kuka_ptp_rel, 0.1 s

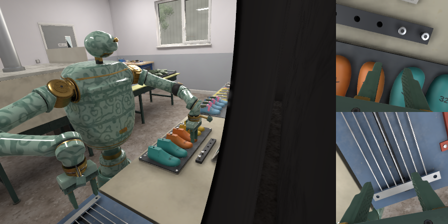R joints 48 81 -56 118 107 -98 -104, 365 -400 142, 1 0 -100, -16 -99 0, 60. L joints 69 33 -74 86 103 -109 85, 512 188 104, -1 0 -100, 0 -100 0, 32. Torso joints 364. Base. Camera 873 -620 625, -51 78 -37, 85 53 -6

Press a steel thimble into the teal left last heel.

L: PTP_REL {A1 -0.18, A2 -2.20, A3 0.37, A4 -4.42, A5 -1.38, A6 1.27, A7 -2.81}
